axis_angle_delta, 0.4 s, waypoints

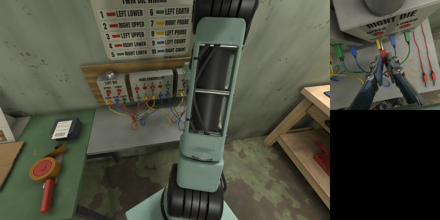R 486 -341 214, 29 -10 -95, -35 -94 -1, 12. Camera -12 95 748, 58 -34 -74, -50 -87 0

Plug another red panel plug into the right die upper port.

position: 1.7 -0.7 -0.1; rotation: -0.85 -0.51 -0.16 0.1; gripper: 0.0
